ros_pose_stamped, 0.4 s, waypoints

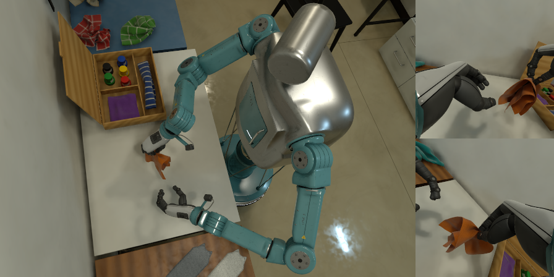R 515 45 212, 0 0 -100, 99 13 0, 0, tips 12 36 125, 18 50 125, 5 52 125. L 489 190 170, 13 -86 -50, -99 -14 0, 35, tips 15 -22 124, 21 -72 126, 4 -72 125. Base. Camera 531 404 1275, -20 -33 -92, -96 23 12
right_pose: {position: {x: 0.5146, y: 0.0452, z: 0.2123}, orientation: {x: -0.660, y: -0.751, z: 0.001, w: 0.001}}
right_gripper: {position: 0.0000}
right_thumb: {thumb_x: 0.0118, thumb_y: 0.0356, thumb_z: 0.1247}
right_index: {index_x: 0.0176, index_y: 0.0495, index_z: 0.1249}
right_middle: {middle_x: 0.0051, middle_y: 0.0515, middle_z: 0.1252}
left_pose: {position: {x: 0.4886, y: 0.1904, z: 0.1697}, orientation: {x: 0.655, y: -0.567, z: 0.379, w: 0.327}}
left_gripper: {position: 0.0347}
left_thumb: {thumb_x: 0.0148, thumb_y: -0.0222, thumb_z: 0.1244}
left_index: {index_x: 0.0210, index_y: -0.0722, index_z: 0.1257}
left_middle: {middle_x: 0.0043, middle_y: -0.0715, middle_z: 0.1254}
base: {forward: 0.0000, left: 0.0000, turn_left: 0.000}

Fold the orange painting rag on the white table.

right_pose: {position: {x: 0.5145, y: 0.0450, z: 0.2125}, orientation: {x: -0.660, y: -0.751, z: 0.001, w: 0.001}}
right_thumb: {thumb_x: 0.0173, thumb_y: 0.0575, thumb_z: 0.1164}
right_index: {index_x: 0.0194, index_y: 0.0373, index_z: 0.1198}
right_middle: {middle_x: 0.0050, middle_y: 0.0450, middle_z: 0.1220}
left_pose: {position: {x: 0.4925, y: 0.1702, z: 0.1584}, orientation: {x: 0.655, y: -0.566, z: 0.379, w: 0.327}}
left_gripper: {position: 0.0395}
left_thumb: {thumb_x: 0.0148, thumb_y: -0.0192, thumb_z: 0.1244}
left_index: {index_x: 0.0210, index_y: -0.0737, index_z: 0.1257}
left_middle: {middle_x: 0.0043, middle_y: -0.0740, middle_z: 0.1256}
base: {forward: 0.0000, left: 0.0001, turn_left: 0.000}
